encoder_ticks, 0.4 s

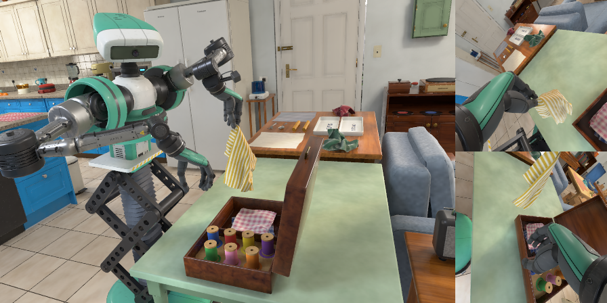R joints 16 82 -15 133 85 -61 -8, 373 -223 169, -5 -7 -100, 62 78 -9, 35, tips 15 21 124, 21 72 125, 4 72 125, -13 72 121, -28 74 110. L joints 123 8 -102 93 99 -114 150, 431 10 304, 0 0 -100, -31 -95 0, 0, tips 15 -39 125, 22 -51 126, 4 -47 126, -13 -47 122, -28 -49 109. Torso joints 269. Base. Camera 810 -987 564, -37 87 -32, 93 36 -9
2232,2977,1876,3558,3018,1358,1953,35,15,21,124,21,72,125,4,72,125,-13,72,121,-28,74,110,3444,2138,885,3106,3171,753,3753,0,15,-39,125,22,-51,126,4,-47,126,-13,-47,122,-28,-49,109,269,0,0,2048

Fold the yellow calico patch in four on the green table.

2243,2957,1867,3557,3003,1342,1958,36,15,21,124,21,72,125,4,72,125,-13,73,121,-28,75,110,3450,2139,864,3112,3178,772,3756,0,16,-54,121,20,-43,123,4,-44,124,-13,-47,122,-28,-49,109,270,0,0,2048
